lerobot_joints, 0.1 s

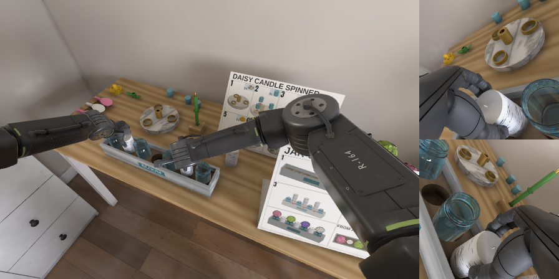R joints 82 8 -115 88 41 -65 102, 532 39 102, 0 0 -100, 100 1 0, 41, tips 14 10 105, 20 64 105, 5 64 105, -9 36 47, -18 35 43. L joints 85 37 -119 67 64 -29 56, 661 268 102, 0 -2 -100, -100 -1 0, 41, tips 13 -12 105, 20 -66 105, 5 -66 105, -9 -36 47, -18 -35 42. Torso joints 768. Base. Head -6 49. Camera 132 -6 675, 65 -7 -76, -10 -99 0
{"right_j1.pos": 82.0, "right_j2.pos": 8.4, "right_j3.pos": -115.3, "right_j4.pos": 88.0, "right_j5.pos": 40.6, "right_j6.pos": -64.7, "right_j7.pos": 101.7, "right_grip.pos": 51, "right_thumb_x.pos": 13.6, "right_thumb_y.pos": 10.4, "right_thumb_z.pos": 104.6, "right_index_x.pos": 19.9, "right_index_y.pos": 64.3, "right_index_z.pos": 105.1, "right_middle_x.pos": 5.2, "right_middle_y.pos": 64.3, "right_middle_z.pos": 105.4, "right_ring_x.pos": -8.6, "right_ring_y.pos": 35.9, "right_ring_z.pos": 47.1, "right_little_x.pos": -18.2, "right_little_y.pos": 34.9, "right_little_z.pos": 42.7, "left_j1.pos": 84.5, "left_j2.pos": 37.5, "left_j3.pos": -119.4, "left_j4.pos": 67.4, "left_j5.pos": 64.2, "left_j6.pos": -28.7, "left_j7.pos": 56.1, "left_grip.pos": 51, "left_thumb_x.pos": 12.8, "left_thumb_y.pos": -12.0, "left_thumb_z.pos": 104.5, "left_index_x.pos": 20.4, "left_index_y.pos": -66.1, "left_index_z.pos": 105.4, "left_middle_x.pos": 5.5, "left_middle_y.pos": -65.8, "left_middle_z.pos": 105.3, "left_ring_x.pos": -8.5, "left_ring_y.pos": -36.5, "left_ring_z.pos": 47.1, "left_little_x.pos": -18.4, "left_little_y.pos": -35.3, "left_little_z.pos": 42.4, "t1.pos": 768.4, "forward.pos": 0.0, "left.pos": 0.0, "turn_left.pos": 0.0, "pan.pos": -5.8, "tilt.pos": 48.9}

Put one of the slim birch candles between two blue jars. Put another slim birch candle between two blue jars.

{"right_j1.pos": 82.2, "right_j2.pos": 8.5, "right_j3.pos": -115.2, "right_j4.pos": 88.3, "right_j5.pos": 40.8, "right_j6.pos": -65.0, "right_j7.pos": 101.6, "right_grip.pos": 51, "right_thumb_x.pos": 13.6, "right_thumb_y.pos": 9.4, "right_thumb_z.pos": 104.6, "right_index_x.pos": 19.9, "right_index_y.pos": 65.3, "right_index_z.pos": 105.1, "right_middle_x.pos": 5.2, "right_middle_y.pos": 65.3, "right_middle_z.pos": 105.4, "right_ring_x.pos": -8.9, "right_ring_y.pos": 35.3, "right_ring_z.pos": 46.8, "right_little_x.pos": -17.9, "right_little_y.pos": 34.9, "right_little_z.pos": 42.7, "left_j1.pos": 84.8, "left_j2.pos": 37.7, "left_j3.pos": -119.4, "left_j4.pos": 68.0, "left_j5.pos": 63.9, "left_j6.pos": -29.0, "left_j7.pos": 56.5, "left_grip.pos": 52, "left_thumb_x.pos": 12.8, "left_thumb_y.pos": -11.0, "left_thumb_z.pos": 104.5, "left_index_x.pos": 20.4, "left_index_y.pos": -67.1, "left_index_z.pos": 105.4, "left_middle_x.pos": 5.5, "left_middle_y.pos": -66.8, "left_middle_z.pos": 105.3, "left_ring_x.pos": -8.7, "left_ring_y.pos": -35.8, "left_ring_z.pos": 47.0, "left_little_x.pos": -18.1, "left_little_y.pos": -35.3, "left_little_z.pos": 42.3, "t1.pos": 768.4, "forward.pos": 0.0, "left.pos": -0.1, "turn_left.pos": 0.0, "pan.pos": -5.6, "tilt.pos": 48.9}
